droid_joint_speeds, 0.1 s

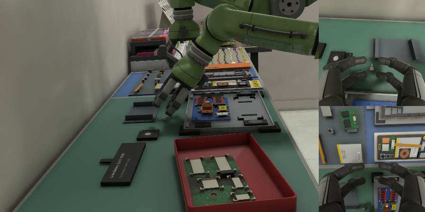R joints -7 -15 63 64 121 147 -52, 481 -153 75, 0 0 -100, -100 1 0, 28, tips 19 -22 131, 18 22 131, -18 22 131, -18 -22 130. L joints -17 -31 51 82 146 76 -92, 538 110 33, 63 1 -77, 1 -100 0, 21, tips 18 19 130, 18 -18 131, -18 -18 130, -18 17 131. Torso joints 706. Base. Camera 419 1044 324, 12 -95 -29, -99 -10 -8

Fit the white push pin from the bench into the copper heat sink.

[0.00, 0.00, 0.00, 0.00, 0.00, 0.00, 0.00, 0.78, 0.000, 0.000, 0.000, 0.000, 0.000, 0.000, 0.000, 0.000, 0.000, 0.000, 0.000, 0.000, -0.11, -0.11, -0.40, 0.21, -0.15, -1.07, 0.77, 0.83, 0.000, 0.000, 0.000, 0.000, 0.000, 0.000, 0.000, 0.000, 0.000, 0.000, 0.000, 0.000, 0.000, 0.000, 0.000, 0.00]
